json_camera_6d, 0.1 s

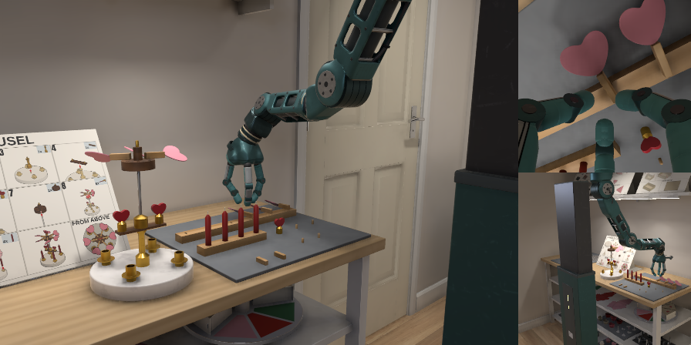R -34 68 1184, 2 99 14, 94 2 -34, 25, tips 0 -20 152, 18 10 152, -18 10 153. Base. Camera 1162, 0 -98 -18
{"arm": {"position": [-0.034, 0.068, 1.184], "rotation": [0.336, -0.137, 0.932, 0.941, 0.024, -0.336], "gripper": 0.025, "thumb": [0.000, -0.020, 0.152], "index": [0.018, 0.010, 0.152], "middle": [-0.018, 0.010, 0.153]}, "base": [0.000, 0.000, 0.000]}

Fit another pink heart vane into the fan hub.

{"arm": {"position": [-0.033, 0.069, 1.185], "rotation": [0.336, -0.143, 0.931, 0.942, 0.028, -0.336], "gripper": 0.025, "thumb": [0.000, -0.021, 0.152], "index": [0.017, 0.010, 0.152], "middle": [-0.018, 0.010, 0.153]}, "base": [0.000, 0.000, 0.000]}
